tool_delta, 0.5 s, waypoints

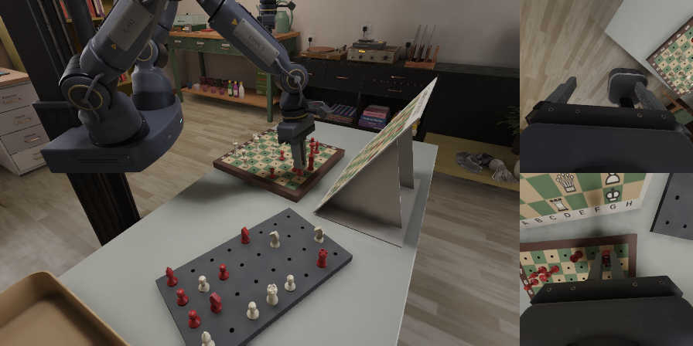R 101 384 641, 14 98 -11, -61 0 -80, 13. L 31 179 1185, 0 100 0, -2 0 -100, 110. Base. Camera 468, -1 55 84, 100 2 0

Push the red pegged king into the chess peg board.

R494501521500500500487 L500500500500500500500 B500500500
